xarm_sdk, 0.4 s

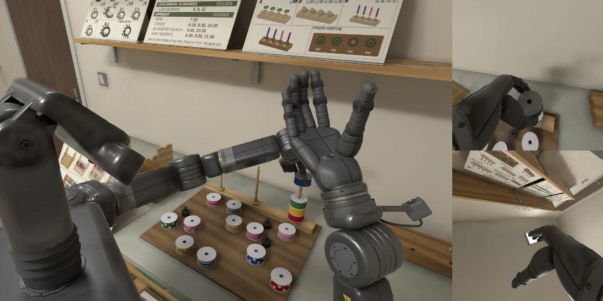R 368 -97 619, -7 7 99, 33 94 -5, 96, tips 15 -12 123, 21 106 124, 4 106 125, -13 107 122, -28 104 102. L 720 183 214, 34 -23 -91, -53 -85 2, 53, tips 15 -13 124, 23 -80 125, 6 -80 125, -10 -43 56, -22 -42 51. Base. Camera 39 -307 692, 53 73 -43, 82 -58 2
right.set_servo_cartesian([367.8, -97.1, 619.5, -2.6, -5.2, -19.1])
right.set_gripper_position(850)
right.move_thumb(15.0, -12.1, 123.1)
right.move_index(21.1, 105.7, 124.2)
right.move_middle(4.0, 106.4, 125.3)
right.move_ring(-12.5, 106.7, 121.6)
right.move_little(-28.2, 104.4, 102.2)
left.set_servo_cartesian([720.0, 182.6, 214.3, 178.7, -24.2, -31.7])
left.set_gripper_position(467)
left.move_thumb(14.6, -12.6, 124.2)
left.move_index(23.5, -80.3, 125.2)
left.move_middle(5.8, -80.4, 125.4)
left.move_ring(-10.0, -43.3, 55.8)
left.move_little(-21.8, -41.8, 51.0)
base.move(0.0, 0.0, 0.0)

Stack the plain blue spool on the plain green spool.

right.set_servo_cartesian([367.8, -96.9, 619.5, -2.7, -5.3, -19.1])
right.move_thumb(14.9, -12.0, 123.1)
right.move_index(21.1, 105.6, 124.2)
right.move_ring(-12.6, 106.7, 121.6)
right.move_little(-28.2, 104.3, 102.2)
left.set_servo_cartesian([720.1, 183.5, 204.9, 178.7, -24.2, -31.7])
left.set_gripper_position(337)
left.move_thumb(15.5, -25.8, 122.7)
left.move_index(22.8, -72.6, 124.8)
left.move_middle(6.0, -74.3, 124.4)
left.move_ring(-10.1, -43.6, 55.6)
left.move_little(-21.4, -41.8, 51.0)
